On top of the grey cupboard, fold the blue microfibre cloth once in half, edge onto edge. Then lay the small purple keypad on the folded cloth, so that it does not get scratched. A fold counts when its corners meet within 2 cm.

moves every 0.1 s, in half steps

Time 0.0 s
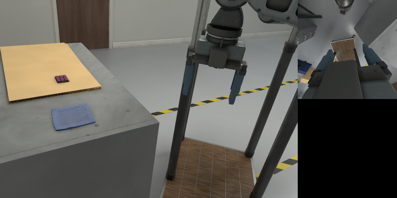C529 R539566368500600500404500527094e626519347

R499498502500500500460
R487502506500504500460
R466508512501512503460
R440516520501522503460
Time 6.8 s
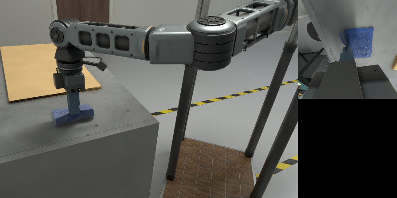C529 R452604399505599491450511586002e536536375

R485488531472500484500
R486492533474500484500e441478566
R485494531475500487500e447482566
R484498533477500488500e453490568
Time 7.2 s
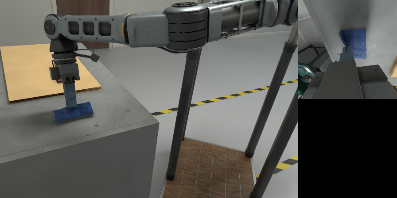C529 R448603406516595472452532582002e523531389

R488502528479500488500
R490500522484500492500
R495498513491500497500
R500498506
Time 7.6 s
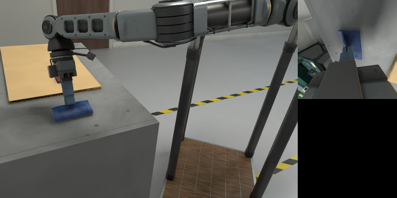C529 R446604410521591463454543578002e517531400

R501496503498500499500
hold
hold
hold
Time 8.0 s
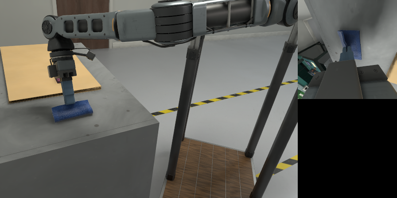C529 R446604410521590463454543578002e516531401

R497500514495498496500
R492504529491498495500
R490508535489498494500
R491508526491498495500
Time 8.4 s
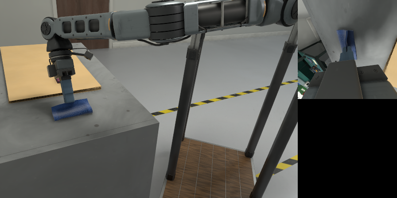C529 R444605415525587458455549575002e513533409

R493512521
R495514515498500499514
R499508508
R501500504
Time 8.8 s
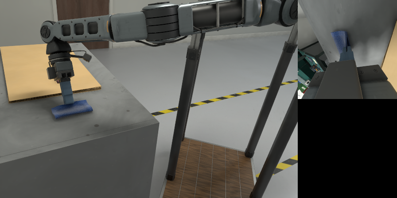C529 R443608417526586457455550574002e511535415

hold
hold
hold
R502494501
R501484503505500504500
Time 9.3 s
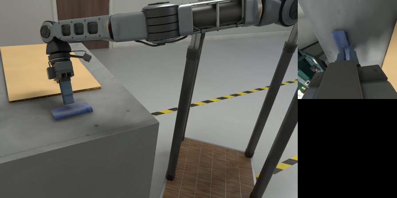C529 R443608417526586457455550574016e511535415

R501472503513500506540
R505464498518500510540
R509462493521500514540e527476427
R511462487524500515540e536478419
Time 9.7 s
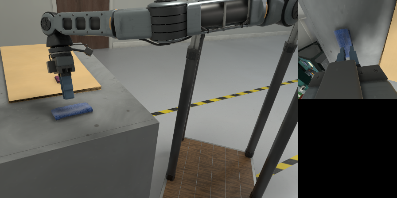C529 R443602416520593468452538579019e515531404

R514464484526500516540e538488422
R513472486521500512540e537494437
R510478489516500510500
R506486496509500505500
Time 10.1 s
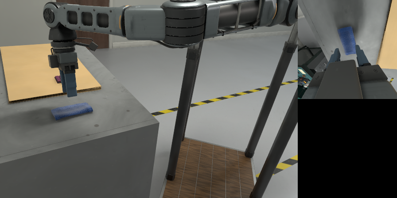C529 R445596413510598482450520584055e522529390

hold
hold
hold
R491496525501500503509
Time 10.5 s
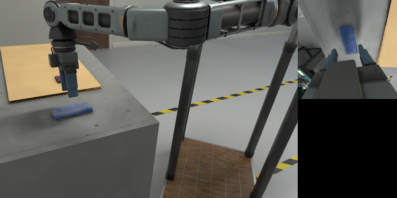C529 R445596413510598484449519584068e523529389

R479494550504500506500
R467494575506502508500
R458494589506502508500
R454494603507502511500e462498567
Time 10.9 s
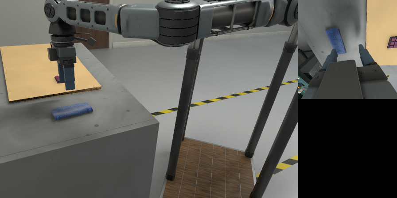C529 R439595427505599488449513585075e518531398

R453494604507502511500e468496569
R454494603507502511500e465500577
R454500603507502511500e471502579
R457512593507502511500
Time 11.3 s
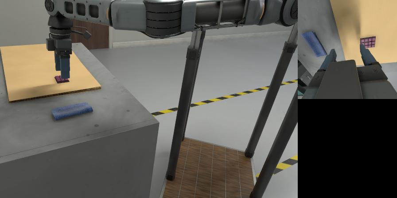C529 R428596449498600493450505586077e510530414

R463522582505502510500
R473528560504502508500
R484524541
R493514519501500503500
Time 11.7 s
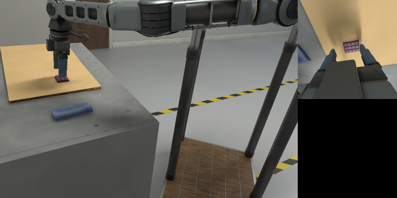C529 R422602463493600495451501587077e507534428

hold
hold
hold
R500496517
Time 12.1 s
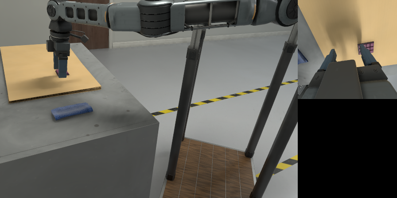C529 R421602463492600496451500587077e507534429

R496496535
R492498552
R491502556
R496506549500502500500
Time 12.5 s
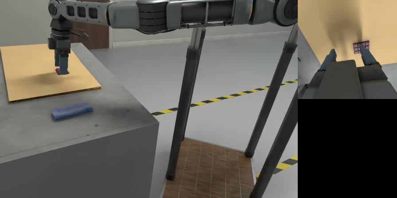C529 R420603473493600496450500587077e506534439

R497506533
R499502516
hold
hold
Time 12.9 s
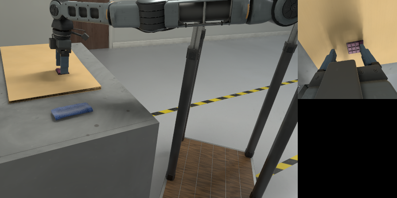C529 R419605477493600496451500587077e506535445

R499496508497500508500
R494496517494498513500
R492496523490498516500
R491494526490498518500
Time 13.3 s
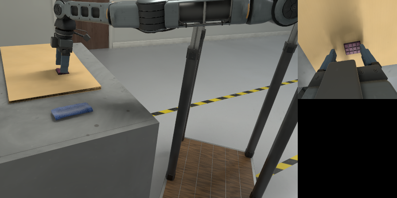C529 R417604480486599492450500587077e506535445

R492494523492500516500e497492501
R494496517494500511500
hold
R501496504499500502500
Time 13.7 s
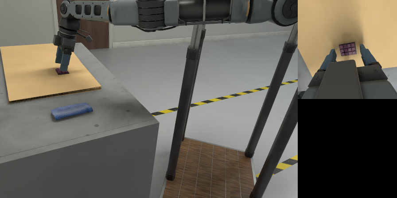C529 R416604483478597487450500587077e506534446

R502494501
hold
hold
R502500501
